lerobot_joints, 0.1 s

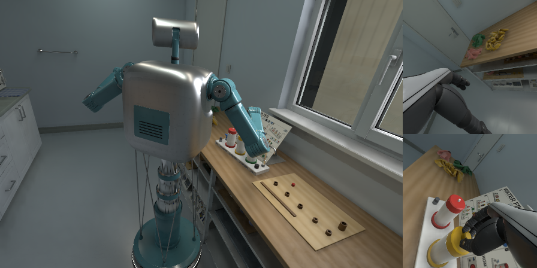R joints -1 40 0 120 40 -69 4, 418 -311 176, 5 3 -100, 96 27 6, 12, tips 15 34 124, 24 60 125, 6 61 126. L joints -22 47 46 125 62 -83 1, 329 482 281, 0 0 -100, -100 0 0, 96, tips 15 12 123, 21 -106 124, 4 -106 125. Torso joints 428. Base. Camera -847 -486 741, 85 31 -43, 38 -92 8
{"right_j1.pos": -1.0, "right_j2.pos": 39.7, "right_j3.pos": -0.3, "right_j4.pos": 119.9, "right_j5.pos": 40.1, "right_j6.pos": -68.6, "right_j7.pos": 4.3, "right_grip.pos": 12, "right_thumb_x.pos": 14.9, "right_thumb_y.pos": 33.9, "right_thumb_z.pos": 124.2, "right_index_x.pos": 24.2, "right_index_y.pos": 60.3, "right_index_z.pos": 125.3, "right_middle_x.pos": 5.9, "right_middle_y.pos": 61.2, "right_middle_z.pos": 125.7, "left_j1.pos": -21.9, "left_j2.pos": 47.2, "left_j3.pos": 45.8, "left_j4.pos": 124.5, "left_j5.pos": 61.7, "left_j6.pos": -83.2, "left_j7.pos": 0.8, "left_grip.pos": 100, "left_thumb_x.pos": 15.1, "left_thumb_y.pos": 12.0, "left_thumb_z.pos": 123.1, "left_index_x.pos": 21.2, "left_index_y.pos": -105.6, "left_index_z.pos": 124.2, "left_middle_x.pos": 4.1, "left_middle_y.pos": -106.2, "left_middle_z.pos": 125.3, "t1.pos": 428.3, "forward.pos": 0.0, "left.pos": 0.0, "turn_left.pos": 0.0}

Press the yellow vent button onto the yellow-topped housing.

{"right_j1.pos": -0.6, "right_j2.pos": 40.1, "right_j3.pos": 0.0, "right_j4.pos": 120.6, "right_j5.pos": 40.5, "right_j6.pos": -69.6, "right_j7.pos": 4.8, "right_grip.pos": 17, "right_thumb_x.pos": 14.9, "right_thumb_y.pos": 31.4, "right_thumb_z.pos": 124.2, "right_index_x.pos": 24.2, "right_index_y.pos": 63.4, "right_index_z.pos": 125.3, "right_middle_x.pos": 5.9, "right_middle_y.pos": 64.3, "right_middle_z.pos": 125.7, "left_j1.pos": -21.9, "left_j2.pos": 47.2, "left_j3.pos": 45.8, "left_j4.pos": 124.5, "left_j5.pos": 61.7, "left_j6.pos": -83.2, "left_j7.pos": 0.8, "left_grip.pos": 100, "left_thumb_x.pos": 15.1, "left_thumb_y.pos": 12.0, "left_thumb_z.pos": 123.1, "left_index_x.pos": 21.2, "left_index_y.pos": -105.6, "left_index_z.pos": 124.2, "left_middle_x.pos": 4.1, "left_middle_y.pos": -106.2, "left_middle_z.pos": 125.3, "t1.pos": 428.3, "forward.pos": 0.0, "left.pos": 0.0, "turn_left.pos": 0.0}
